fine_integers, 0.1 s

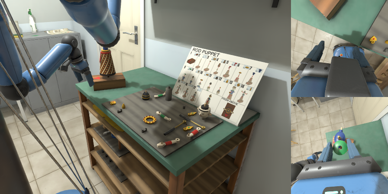R 617 230 379, 21 54 -82, 94 -35 0, 47. L 425 232 107, 25 -3 -97, -9 -100 0, 94. Base. Camera -219 -599 520, 74 50 -45, 56 -83 0
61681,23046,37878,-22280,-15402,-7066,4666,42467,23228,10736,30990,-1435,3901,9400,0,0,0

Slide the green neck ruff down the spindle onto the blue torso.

61866,23588,37857,-22281,-15400,-7062,3688,42476,23214,10734,30991,-1436,3903,9400,16,-7,-3
